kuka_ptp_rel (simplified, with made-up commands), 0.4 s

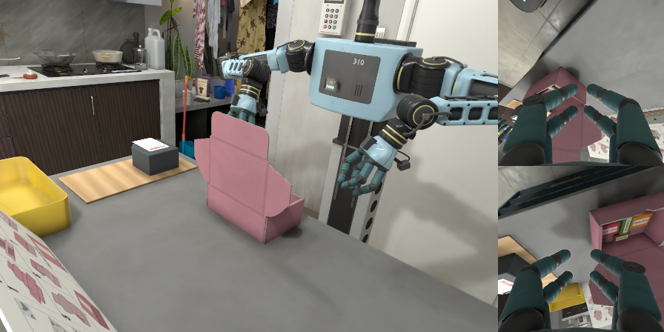R joints 59 62 -66 135 54 -81 -9, 441 -163 988, 46 13 -88, 14 97 21, 27, tips 18 -22 131, 19 21 130, -19 21 130, -19 -21 130. L joints 76 87 -84 132 83 -54 -81, 427 235 985, 36 -35 -86, 61 79 -7, 12, tips 18 16 129, 19 -12 129, -19 -12 128, -19 12 129. Torso joints 730. Base. Camera 1120 561 1334, -66 -63 -40, -72 69 8

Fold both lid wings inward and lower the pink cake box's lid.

R: PTP_REL {A1 -1.69, A2 8.43, A3 -0.70, A4 -1.97, A5 0.08, A6 20.68, A7 -30.94}
R: GRIP(20.9)
R: SET_thumb({thumb_x 0.0, thumb_y 0.9, thumb_z 0.4})
R: SET_index({index_x 0.0, index_y 0.0, index_z 0.6})
R: SET_middle({middle_x 0.0, middle_y -0.5, middle_z 0.6})
R: SET_ring({ring_x 0.0, ring_y -0.2, ring_z 0.6})
L: PTP_REL {A1 -2.69, A2 -5.11, A3 1.57, A4 -12.30, A5 16.74, A6 12.07, A7 -43.74}
L: GRIP(24.3)
